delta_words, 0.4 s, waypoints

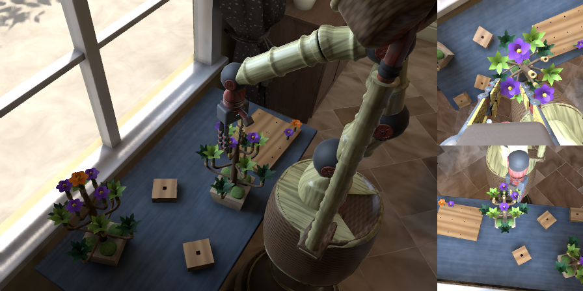R 68 981 882, 1 100 0, 81 -1 58, 44. Base. Camera 1390, 2 75 66, 100 -3 0

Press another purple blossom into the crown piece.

R left 3 down 11 near 7 tipaway 4 tipright 1 close 14 B500500500
